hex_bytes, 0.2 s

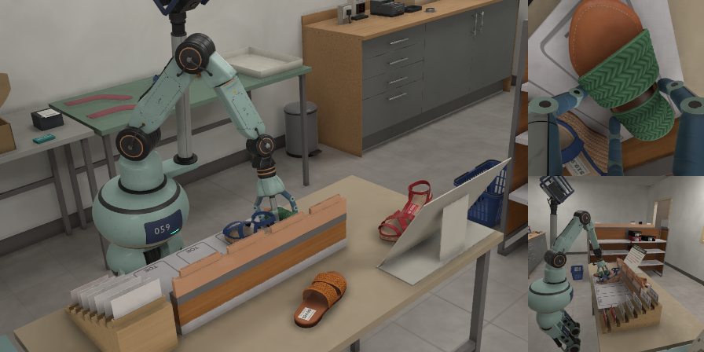R -20 987 1776, 15 97 -21, 89 -22 -40, 82, tips 0 -50 147, 61 36 146, -23 11 144. Base. Camera 1049, -3 42 91, 100 6 0

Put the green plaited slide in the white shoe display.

8067FC80780080080060A8007C37F883881B7F47D382D803800800800
